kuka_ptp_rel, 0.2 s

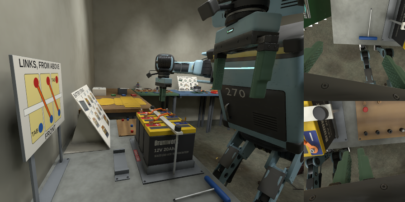R joints 123 81 -91 139 94 -92 60, 337 -330 213, 0 0 -100, -4 -100 0, 13. L joints 140 40 -93 105 109 -96 46, 470 176 334, -1 0 -100, -34 -94 0, 110. Torso joints 395. Base. Camera 751 364 352, -44 -88 -19, -90 44 5

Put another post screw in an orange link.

R: PTP_REL {A1 -3.54, A2 6.84, A3 -1.50, A4 -0.67, A5 -4.23, A6 2.47, A7 -7.05}
